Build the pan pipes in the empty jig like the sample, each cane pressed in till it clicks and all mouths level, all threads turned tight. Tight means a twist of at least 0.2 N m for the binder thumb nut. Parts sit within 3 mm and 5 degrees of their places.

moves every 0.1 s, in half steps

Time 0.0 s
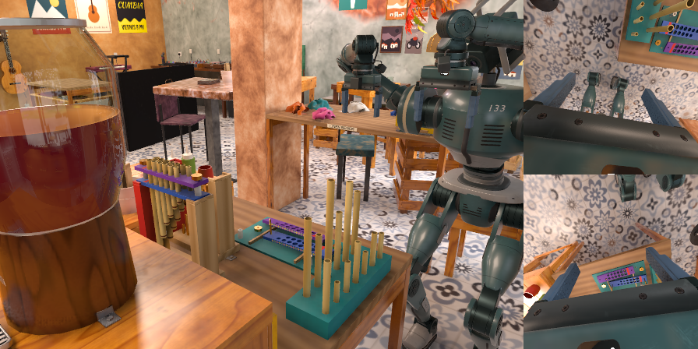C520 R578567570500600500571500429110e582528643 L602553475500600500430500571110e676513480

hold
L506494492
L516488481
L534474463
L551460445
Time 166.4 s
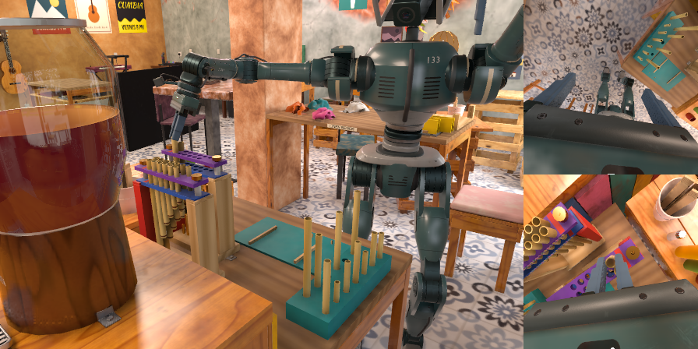C520 R431571522466592483455500590016e482531599 L620503452499600500404500529110e670476501

R503524500
R500508500
hold
hold
hold
R502498499498500501512
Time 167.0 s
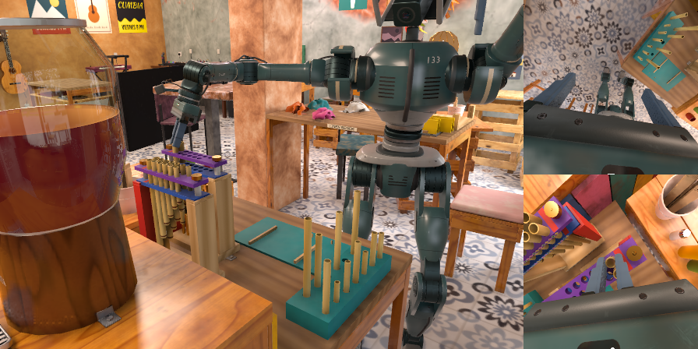C520 R431576522466592483455501590016e482532599 L620503452499600500404500529110e670476501

hold
R500500500500500500500
hold
R500498500
R500486500
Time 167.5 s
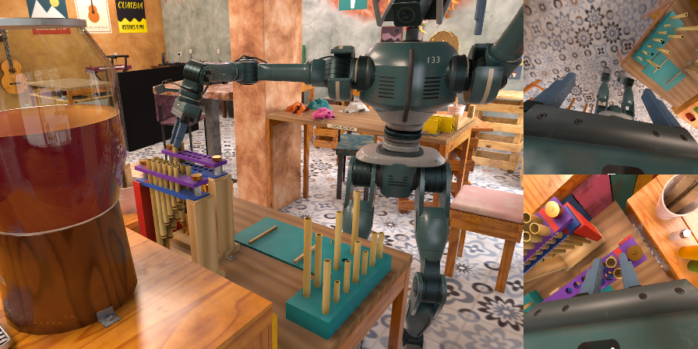C520 R431576522466592482455501590028e482532600 L620503452499600500404500529110e670476501

R504474495500498500500
R517474473500494500500
R534482448500488500500e499478471
R548496426500482500500e497474461
R557506415500480500500e498474452
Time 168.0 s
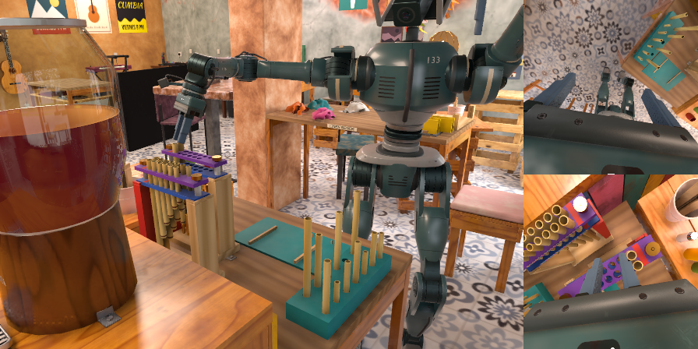C520 R438571513467592479448501586028e482528594 L620503452500600500404500529110e670476501

R565516412502478499500e499474444
R565516412500478500500e502476444
R568516412499478498500e504478440
R571516413499478498500
R573514416500478500500
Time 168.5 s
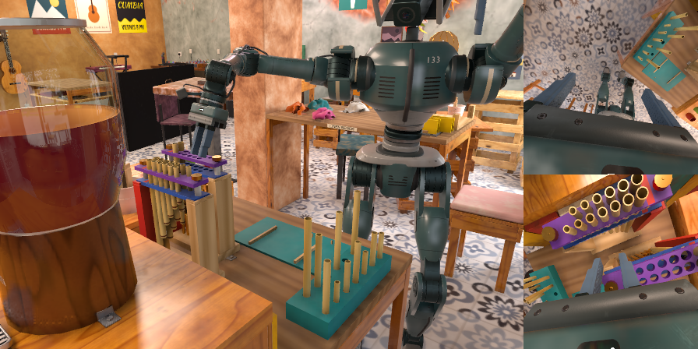C520 R456576489473593474432501574028e482522578 L620503452500600500404500529110e670476501

R574514418500478500500
R574514421499478498500
R575514422499478498500
R579514421500478500500e524488431
R580514423500480500500
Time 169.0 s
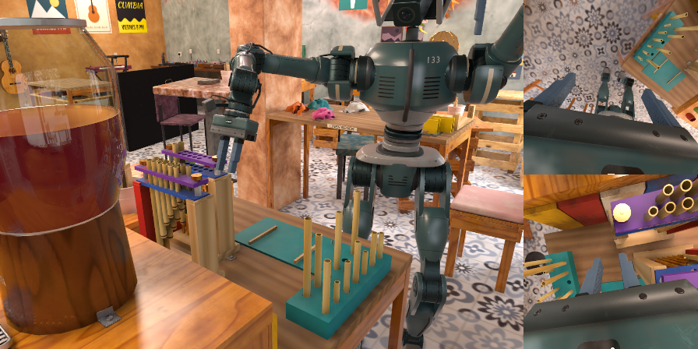C520 R476580468479593469419501559028e487520560 L620503452500600500404500529110e670476501

R581512425500480500500
R581514428500478500500
R583514431500478500500
R586514431499478498500
R587514433499478498500
